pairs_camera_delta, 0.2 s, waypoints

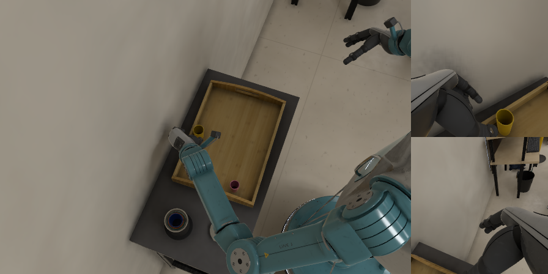R 407 -247 1190, -76 33 56, 27 -63 73, 96, tips 15 -12 123, 21 106 124, 4 106 125. L -47 -6 1295, 30 -11 95, 88 42 -23, 30, tips 15 -16 125, 15 -77 126, 6 -44 74. Base. Camera 1284, -4 -40 -92

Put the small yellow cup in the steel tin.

L: position x=+4 y=-3 z=+10 grip=+1 thumb thumb_x=+0 thumb_y=+0 thumb_z=+0 middle middle_x=+0 middle_y=+0 middle_z=-1 | base forward=+0 left=+0 turn_left=+0.0
